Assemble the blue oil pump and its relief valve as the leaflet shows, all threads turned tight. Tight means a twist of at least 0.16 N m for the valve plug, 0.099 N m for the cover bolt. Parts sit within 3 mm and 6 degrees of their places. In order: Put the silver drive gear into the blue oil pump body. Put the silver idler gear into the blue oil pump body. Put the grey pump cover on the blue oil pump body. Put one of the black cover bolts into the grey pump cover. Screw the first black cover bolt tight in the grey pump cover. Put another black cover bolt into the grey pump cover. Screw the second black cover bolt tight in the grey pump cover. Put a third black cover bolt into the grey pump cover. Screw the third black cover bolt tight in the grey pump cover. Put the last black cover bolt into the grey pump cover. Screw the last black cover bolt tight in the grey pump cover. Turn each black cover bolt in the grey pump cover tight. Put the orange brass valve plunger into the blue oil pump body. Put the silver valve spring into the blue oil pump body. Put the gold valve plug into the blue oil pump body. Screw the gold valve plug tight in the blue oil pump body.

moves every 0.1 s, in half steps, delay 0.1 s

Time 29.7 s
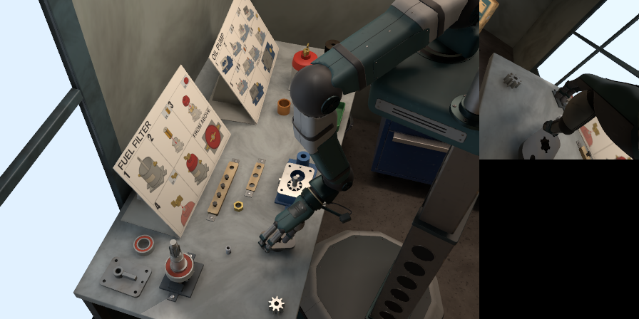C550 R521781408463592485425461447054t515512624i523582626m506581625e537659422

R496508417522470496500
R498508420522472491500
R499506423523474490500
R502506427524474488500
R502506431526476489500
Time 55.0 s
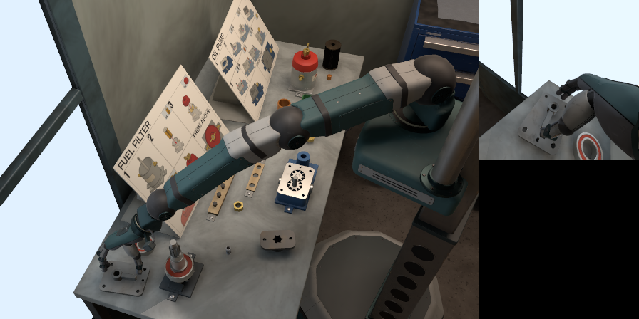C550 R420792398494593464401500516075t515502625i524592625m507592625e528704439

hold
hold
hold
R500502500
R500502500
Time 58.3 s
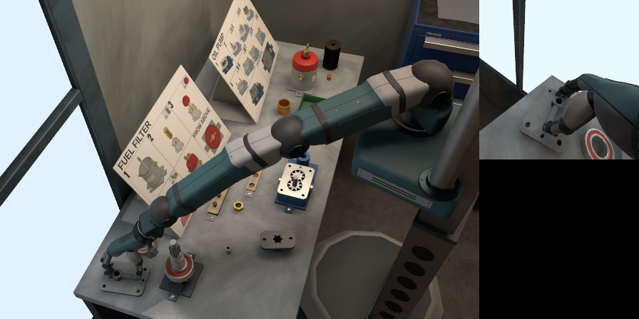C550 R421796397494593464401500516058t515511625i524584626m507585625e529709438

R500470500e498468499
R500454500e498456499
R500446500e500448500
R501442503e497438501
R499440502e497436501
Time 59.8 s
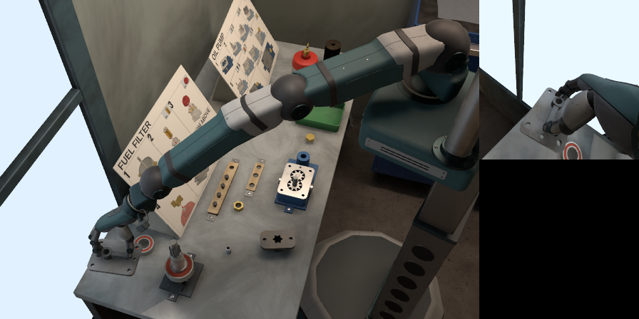C550 R421765397495593464401500516058t515511625i524584626m507585625e528675438

R500458500e500460500
R502460501e500462500
R501454503e500454500
R501454503e500456500
R502454501e500456500
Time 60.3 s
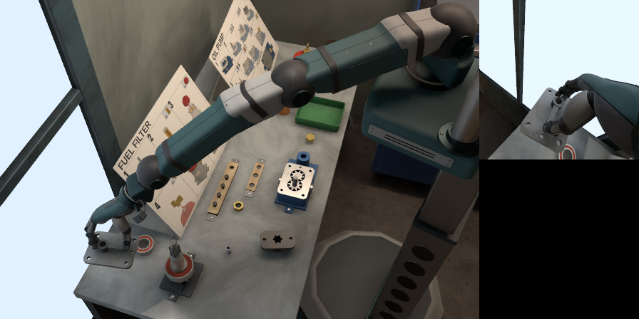C550 R421755397494593464401500516058t515511625i524584626m507585625e528665438

R502452501e500452500
R500450500e500450500
R500454500e500456500
R502460501e500462500
R502462501e502468501
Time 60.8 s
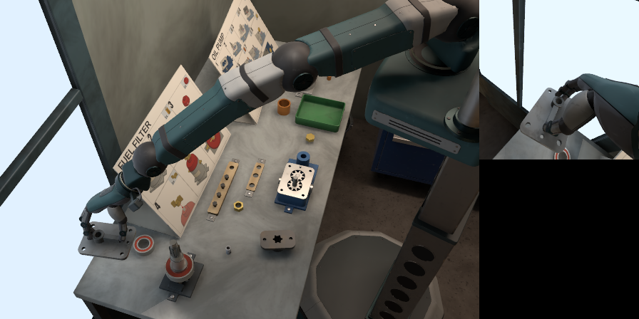C550 R421744397495593464401500516058t515511625i524584626m507585625e528655438

R502468501e502476501
R502480501
hold
hold
hold
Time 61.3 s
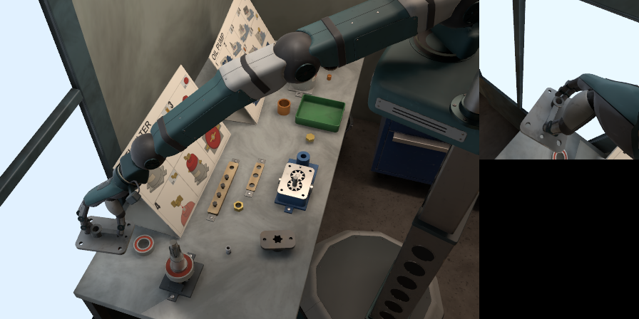C550 R421740397495593464401500516058t515511625i524584626m507585625e528652438

hold
R512478508
R528468516
R552476529499502502500
R576498540500502500500
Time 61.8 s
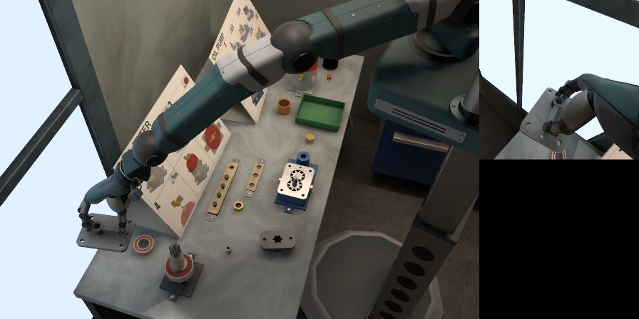C550 R424736399494593464401500516058t515511625i524585626m507585625e527637438

R584512541501502498500
R583518541501502498500
R583522541501502498500
R582522542500504500500
R582520542
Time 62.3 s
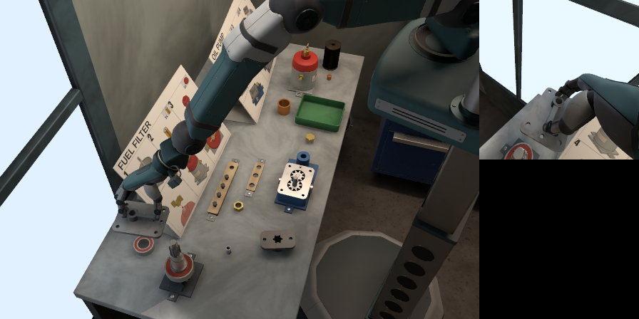C550 R445741410493593464402499518058t515511625i524584626m507585625e528621441

R582520542501504498500
R581522540501504498500t504524496m499487498
R581522540501504498500
R583522541501504498500
R582520542500504500500
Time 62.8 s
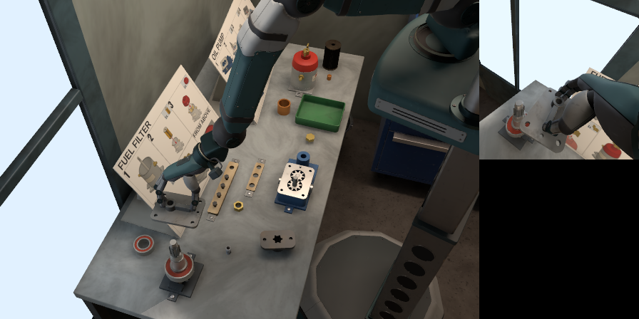C550 R465748421492593464402500522058t517511625i524584626m505584626e528617444

R582520542500506500500t501524496
R580522541
R580522541501506498500
R582522542501506498500
R582522542500506500500t500523496m502487497
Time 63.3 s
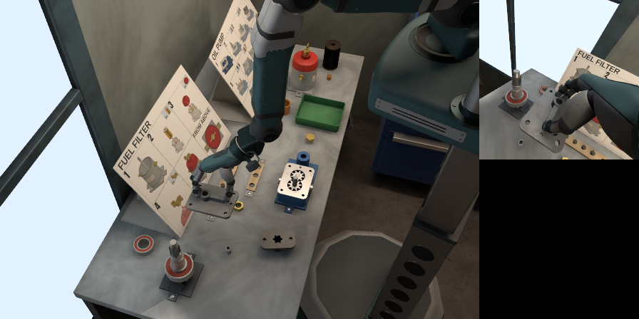C550 R484753431490593465403500526058t517512625i524584626m505585626e527618447

R583522541500506500500
R582522542500508500500
R582522542498508499500
R582522542500510500500
R582522542501510498500
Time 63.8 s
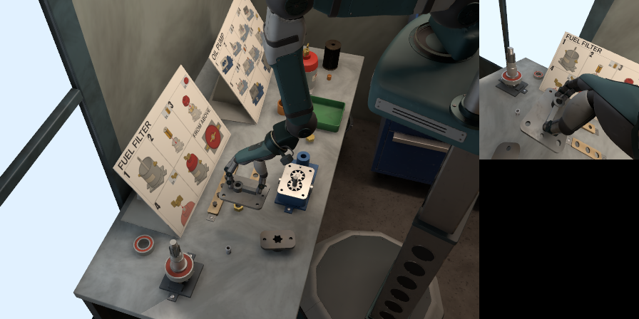C550 R504760442488593465405500532058t515511624i525584626m506585626e525625452

R582522542501510498500
R580522541500512500500
R582522542500512500500
R582522542500514500500
R582520542500516500500
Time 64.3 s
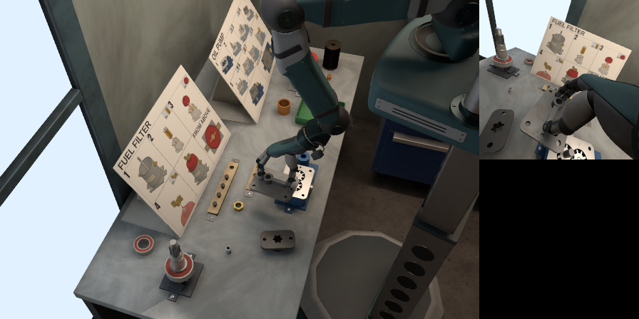C550 R527767453485593467409500542058t515511624i525584626m506585626e524641462

R578520540500516500500
R562516532500514500500
R544512523500510500500
R525504513500506500500
hold
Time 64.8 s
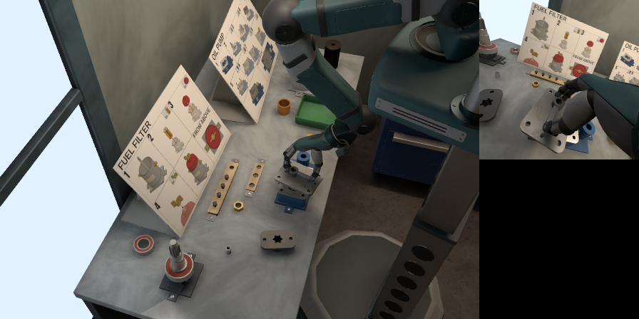C550 R542771461481593468415500552058t515511624i525584626m506585626e525653470

hold
hold
R500498500
R501504498
R501508498500498500500
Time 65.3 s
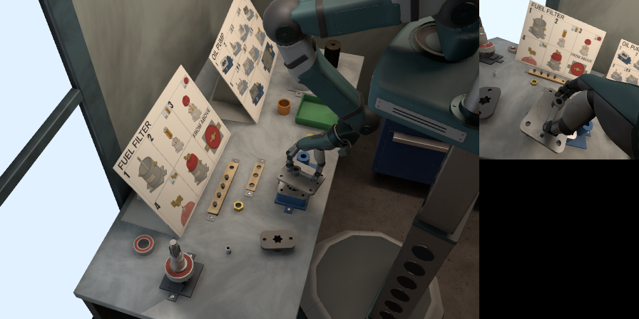C550 R543772462480593469415500553058t515511624i525584626m506585626e526654471

R501508498
R500506500
R500506500
R500506500
R500506500
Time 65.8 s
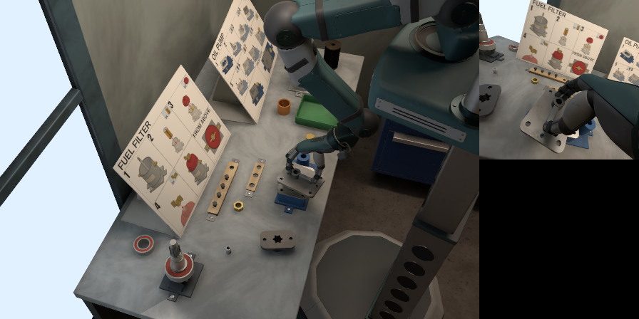C550 R543775461481593469415500552058t515511624i525584626m506585626e526657471

R500506500
R502506501
R502506501
R502506501i497489499
R500506500
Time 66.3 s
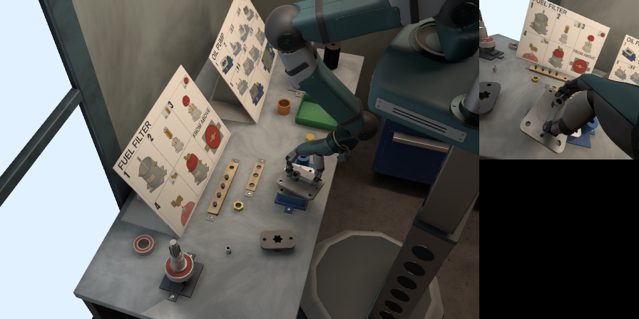C550 R543778461481593469415500552058t515511624i524584626m506585626e527659471

R500506500
R500506500
R502506501
R502506501
R501504503
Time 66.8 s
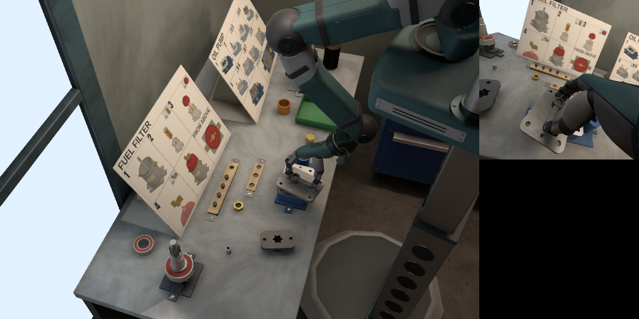C550 R543780461481593469415500552058t515511624i524584626m506585625e527661471

hold
hold
R500496500
R500498500
R500502500
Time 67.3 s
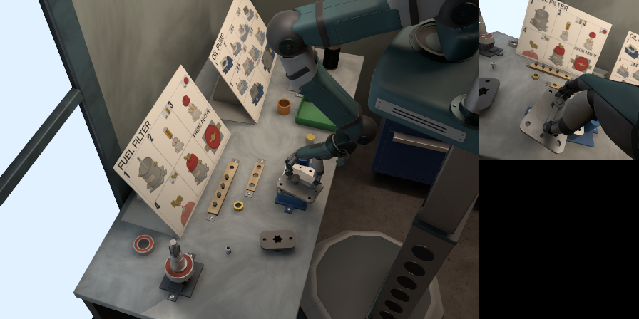C550 R543781461481593469415500552058t515511624i524584626m506585625e527662471

R502506501
R502506501
R500506500
R500506500
R502504501
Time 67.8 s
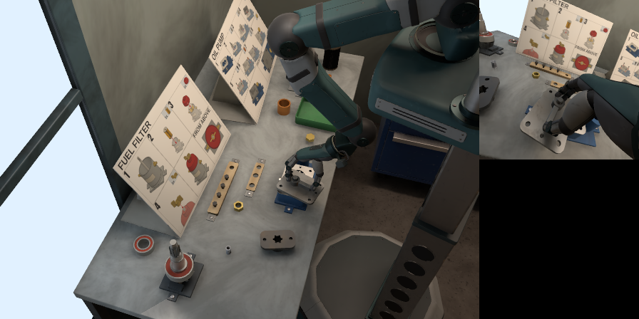C550 R543783461481593469415500552058t515511624i524583625m506584625e528664471

hold
hold
R502496501500500500500
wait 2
R500498500
R502496501
hold
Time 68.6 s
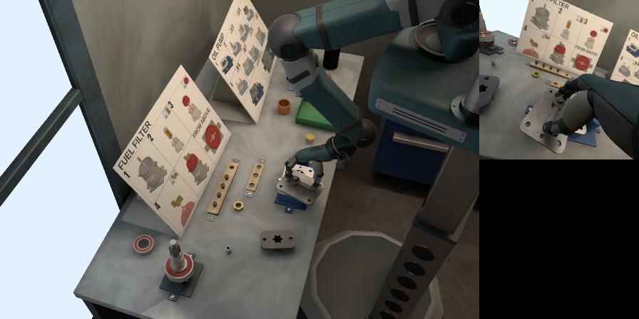C550 R543784461480593469415499552058t515511624i524583625m506584625e528664471

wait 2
R500500500t500522497i498490499m501489498
Rt500510500i499496500m501495500
Rt500499500i500501500m500501500
Rt500498500i500503500m500502500
Rt500496500i500505500m500504500
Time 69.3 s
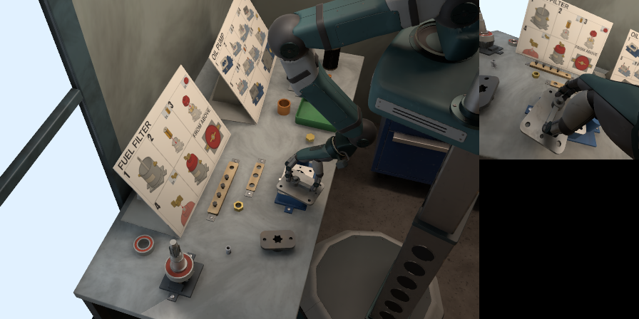C550 R543784462480593469415499552062t515508624i524585625m506586625e528664471

Rt500493500i500507500m500507500
Ri500504500m500505500
Rt500497500m500501500
hold
Rt500501500
hold
R500488500501498498500
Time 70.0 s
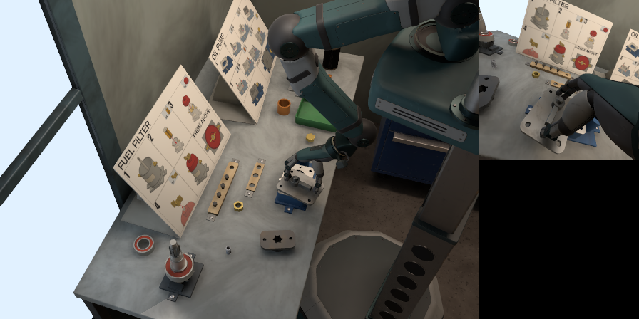C550 R543783461480593469415499552073t515503625i524591626m506591625e528664471

R500472500503496499500
R498464499508490497500
R499466497513482496500
R499474497516478495500
R499480497514482494500
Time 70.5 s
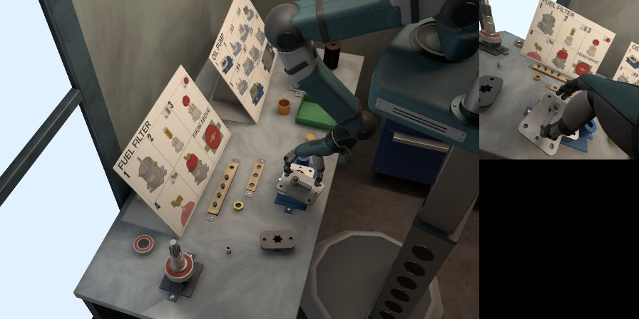C550 R543776461486596475409498542072t515503625i524591626m506591625e526656470

R498488499509488496500
R498494499
hold
hold
R508500502505494498500t500502500i500498500m501498500
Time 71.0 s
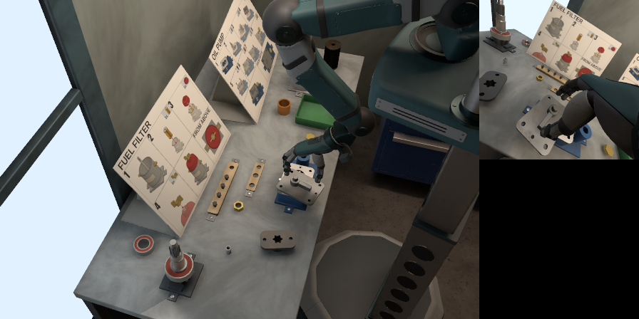C550 R543775461489597478407498537072t515503625i524591626m506591625e525653469

R515502506513486496500t500504500i500496500m501495500
R521502507519480494500t500504500i500496500m500495500
R523504507519478494500t500504500i500496500m500495500
R525506508520476492500t500504500i500495500m500495500
R523508507520476492500t500504500m500495500
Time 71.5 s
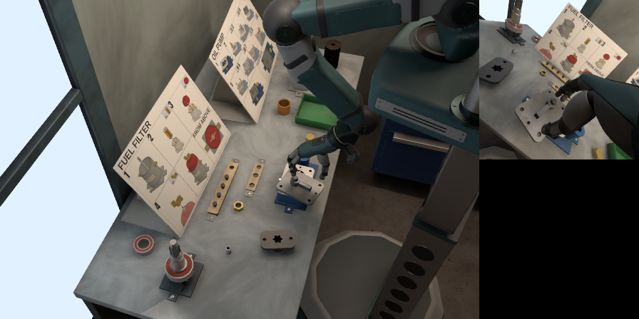C550 R548776464497600492402498521061t515508625i524584626m507584625e525653471

R520512506516480495500t500504500i500495500m500495500
R513516505511486497500t500504500i500495500m500495500
Rt500504500i500495500m500495500
R502504501t500504500i500495500m500495500
Rt500504500i500495500m500495500
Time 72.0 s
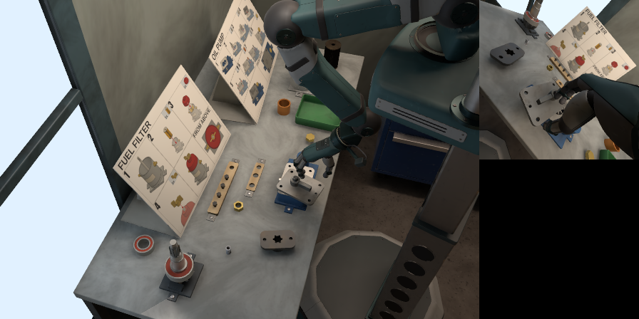C550 R551778465500600500401500510047t515514625i524577626m506576625e526656471

Rt500504500i500495500m500495500
Rt500504500i500494500m500495500
Rt500505500i500494500m500495500
Rt500505500i500494500m500495500
Rt500505500i500494500m500495500
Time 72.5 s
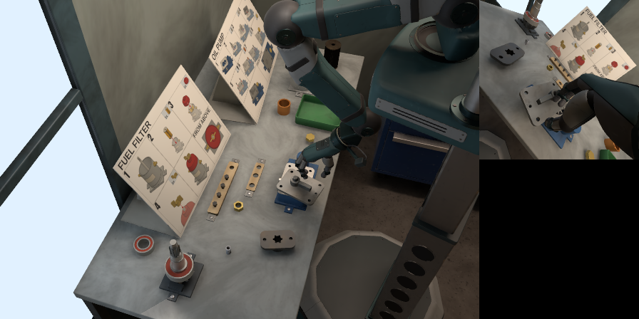C550 R551778465500600500401500510034t515520625i524569626m506568626e526656471

Rt500505500i500494500m500495500
Rt500505500i500494500m500494500
Rt500505500i500494500m500494500
Rt500506500i500494500m500494500
Rt500506500i500494500m500494500
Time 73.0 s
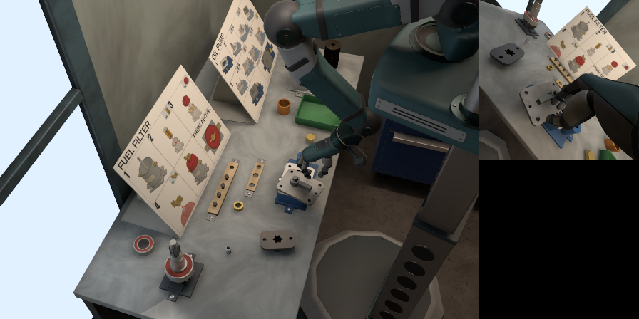C550 R551778465500600500401500510017t515527625i524559626m506560626e526656471

Rt500506500i500494500m500494500
Rt500506500i500494500m500494500
Rt500506500
R500506500t500506499
R500522500t500506499
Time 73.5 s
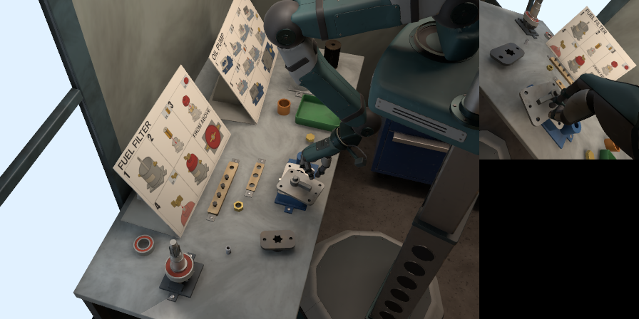C550 R551779465500600500401500510000t516537625i524551626m506551626e526656471

R498530495500496500500t499505500
R494524481500490500500
R491514466500484500500t500501500i499498499m500499499
R484506458500480500500t500502499m500498499
R476502456500480500500t501503499
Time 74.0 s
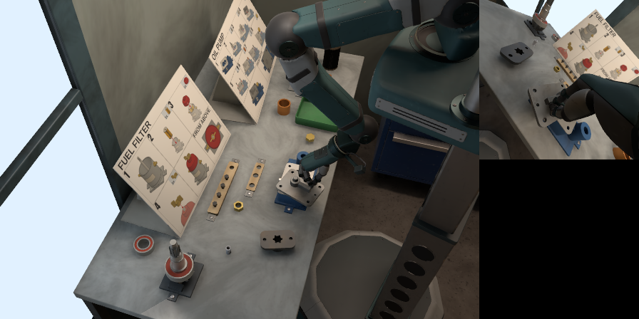C550 R549784459500600500400500500000t515540625i523548625m506551625e526659463

R464500461500482500500t501504499m500498499
R455500470500488500500
R446502479500494500500t501505498
R443504488
R444504500500502500500i500499500
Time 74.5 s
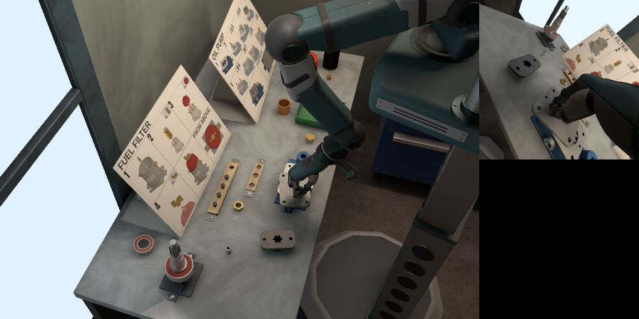C550 R539783453500600500400500491000t516539625i523550625m506545622e525653456

R448504514500508500500
R455502526500512500500
R465502538500514500500m500502501
R477500544500516500500
R486500549500518500500
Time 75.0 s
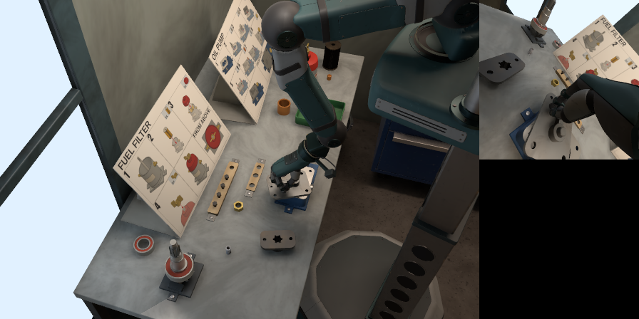C550 R529784460500600500400500501000t516540624i524550626m506548624e524649464

R498500548500518500500
R507500542500514500500
R511500531500510500500
R511500522500508500500i499496498m500497499
R511500517500506500500
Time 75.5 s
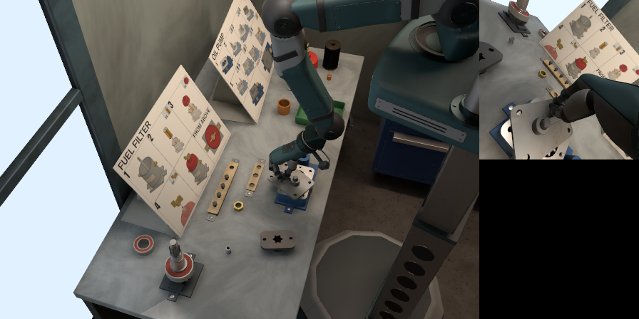C550 R529784468500600500401500512000t517542624i524551626m506550625e525649472

R511500514m500497500
Ri499498499m499500500
hold
R504500500500500500500m500500499
hold
R504494502t499500500i499498499m501500500
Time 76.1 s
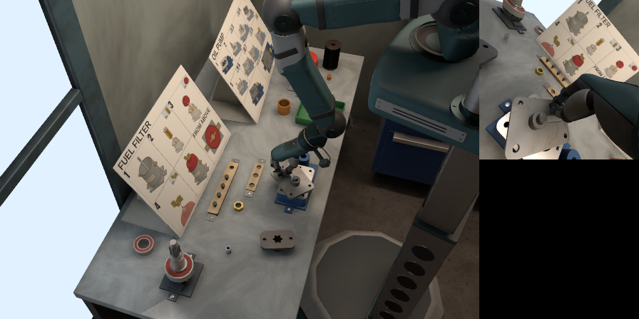C550 R530784470500600500401500514000t517543623i524551626m506549625e525650475

R504480502501498498500t498493501i500505501m500507501
R505472498504492500500t498484501i502516501m501517501
R509478496512482502500t499481501i500519500m500516501
R510492494517474502500t500486500i499514499m500514500
R513500493520470501500
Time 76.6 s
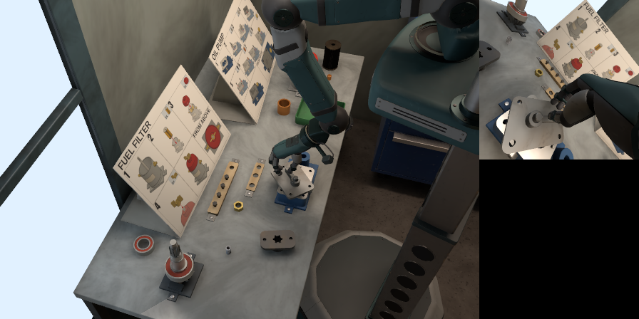C550 R532779470499600506400499506024t515527625i525567626m507565626e525647474

R513502493521470502500t500497500
R513502493521470502500
R513502493521470502500
R513502493521470502500
R512504495520472501500
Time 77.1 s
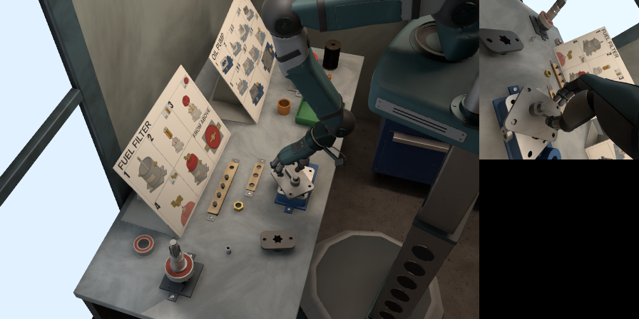C550 R534780469493597523402498479034t515522624i524571625m507571625e525650470

R511508497517478502500
R508514497511484501500
R504520497
R501520498
R500512500
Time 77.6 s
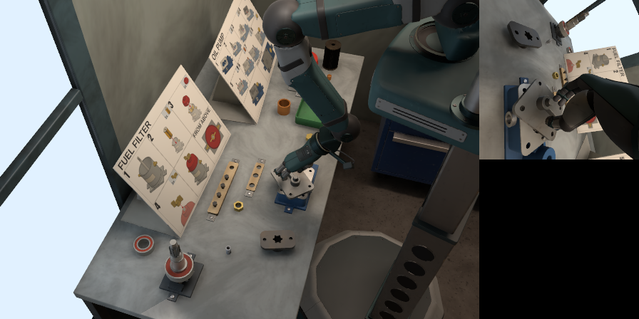C550 R536783469488594532406500465034t515522624i524571625m507571625e525655468

hold
hold
R500500500t500505500i500496500m500496500
Rt500506500i500495500m500495500
Rt500506500i500495500m500495500
Rt500505500i500495500m500495500
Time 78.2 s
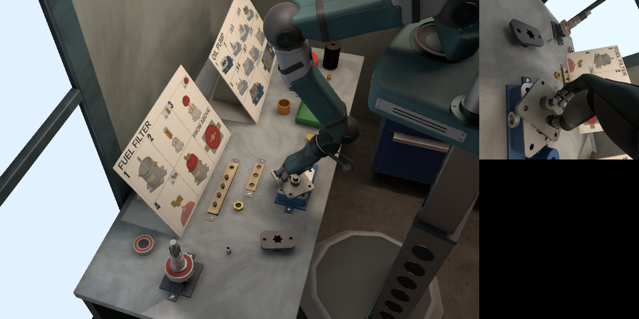C550 R536784469488594532406500465025t515526625i524567625m507567625e525655468

Rt500505500i500495500m500495500
Rt500504500i500495500m500495500
Rt500505500i500495500m500494500
Rt499505500i500495500m500494500
Rt499505500i500494500m500499500
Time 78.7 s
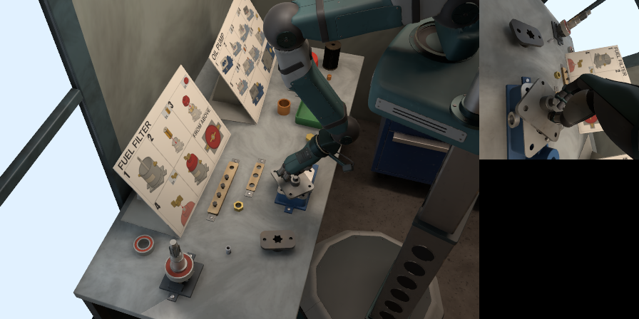C550 R536784469488594532406500465011t516534625i524560626m507560626e525655468

Rt499500500i500494500
Rt501512496i499495498m499492497
Rt503526489i497488494m499485493
Rt505538480i496482491m498480489
Ri496481491m498480489
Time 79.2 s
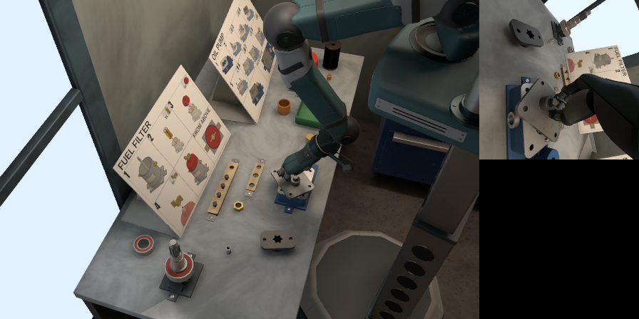C550 R536784469488594532406500465006t515536624i523557625m507558626e526655468

Rt506537480m497480489
hold
hold
Ri501480491
hold
hold
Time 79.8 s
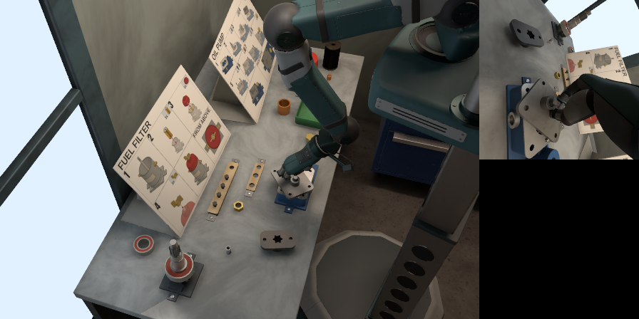C550 R536784468488594532407500465005t514537624i520557625m507558625e526655468

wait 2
R501492503
R501484503
R501480503
R502478501t504537480i499481491
R502484501
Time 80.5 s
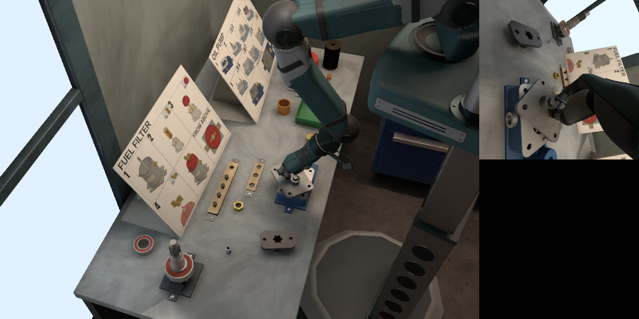C550 R536782469489594532406501465005t516537624i522557625m507557625e525653468

hold
R504496500500500500500i492486494
hold
Rt501538479i493485493m498481490
R500496500t501537480i495481491m498482490
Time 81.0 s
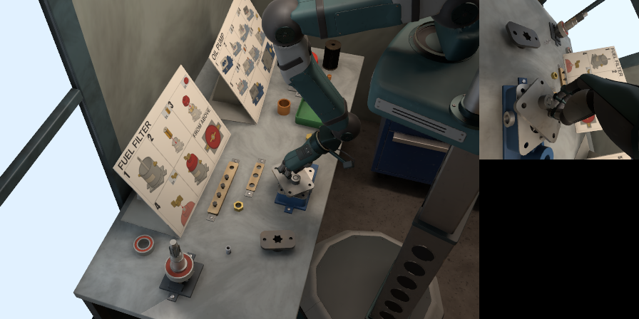C550 R536780469488594532406500465005t518536624i525557626m507557625e525652469

R499496502492508498500
R502496501487518495500m500485492
R505496503480526494500
R504496505480528494500
R504496505479530496500
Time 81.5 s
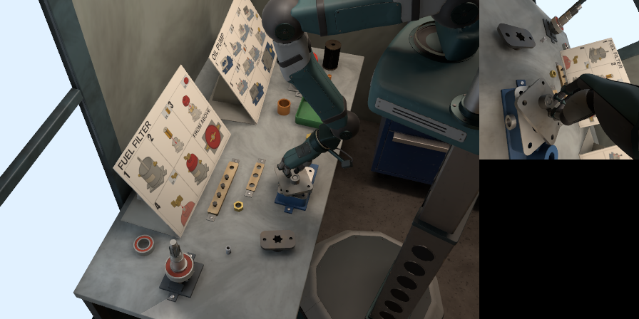C550 R537780470494597524402499478004t518536624i525557625m504554624e525651471

R505496503479530496500
R506496501479530496500t500538479m501486493
R506496501480530499500
R506496501479530501500
R506498501479530501500t500534482m503486493
